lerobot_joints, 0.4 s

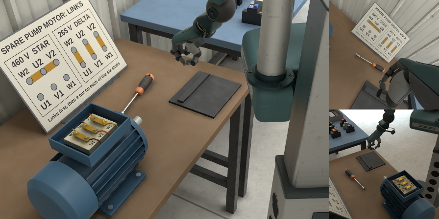R joints -50 40 135 -32 -2, 325 334 174, 1 -1 -100, 63 78 0, 0, tips 18 35 106, 19 54 108, 7 45 65. Torso joints 774. Base. Camera -720 336 868, 77 5 -64, 1 -100 -6
{"j1.pos": -49.7, "j2.pos": 40.0, "j3.pos": 135.4, "j4.pos": -32.3, "j5.pos": -1.5, "grip.pos": 0, "thumb_x.pos": 17.7, "thumb_y.pos": 34.6, "thumb_z.pos": 106.3, "index_x.pos": 19.1, "index_y.pos": 54.0, "index_z.pos": 108.3, "middle_x.pos": 6.5, "middle_y.pos": 44.8, "middle_z.pos": 64.6, "t1.pos": 774.0, "forward.pos": 0.0, "left.pos": 0.0, "turn_left.pos": 0.0}

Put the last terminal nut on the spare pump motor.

{"j1.pos": -62.0, "j2.pos": 31.2, "j3.pos": 136.2, "j4.pos": -24.1, "j5.pos": -5.3, "grip.pos": 0, "thumb_x.pos": 18.2, "thumb_y.pos": 37.6, "thumb_z.pos": 104.1, "index_x.pos": 19.0, "index_y.pos": 50.7, "index_z.pos": 106.4, "middle_x.pos": 6.6, "middle_y.pos": 44.8, "middle_z.pos": 64.5, "t1.pos": 774.0, "forward.pos": 0.0, "left.pos": 0.0, "turn_left.pos": 0.0}
